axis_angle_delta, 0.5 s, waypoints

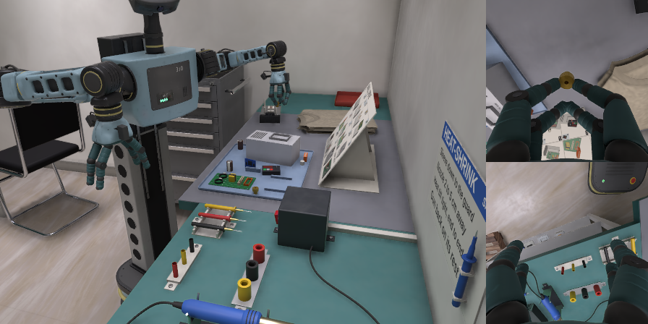R 379 -424 219, 0 0 -100, 0 100 0, 112, tips 19 -66 131, 19 66 131, -19 66 131, -19 -66 131. L 276 475 162, 14 -1 -99, 3 100 0, 12, tips 18 13 129, 19 -15 131, -19 -5 130, -19 5 130. Base. Camera 1098 -873 602, -55 72 -42, 80 60 -2

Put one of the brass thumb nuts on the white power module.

right position: 0.0 0.0 0.0
left position: -8.9 11.4 -1.7; rotation: 0.06 0.02 1.00 6.7; gripper: 0.0; thumb: 0.0 -2.7 -1.6; index: -0.1 4.2 -3.2; middle: 0.0 3.8 -3.3; ring: 0.0 -3.8 -3.3
base: 0.0 0.0 0.0
